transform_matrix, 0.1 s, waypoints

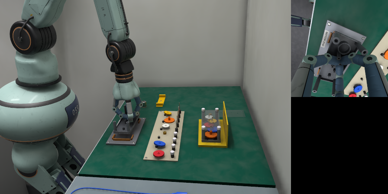R 306 -118 36, 0 0 -100, 95 -30 0, 3, tips 0 -8 132, 9 5 132, -9 5 132. Base. Camera 426 -980 475, -6 92 -38, 100 3 -8
matrix: 0.297 0.955 0.005 0.306 0.955 -0.297 0.004 -0.118 0.006 0.003 -1.000 0.036; gripper: 0.003; thumb: 0.000 -0.008 0.132; index: 0.009 0.005 0.132; middle: -0.009 0.005 0.132
base: 0.000 0.000 0.000

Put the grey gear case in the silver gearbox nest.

matrix: 0.325 0.946 0.003 0.304 0.946 -0.325 0.000 -0.120 0.001 0.003 -1.000 0.033; gripper: 0.000; thumb: 0.000 -0.003 0.128; index: 0.002 0.001 0.127; middle: -0.001 0.001 0.126
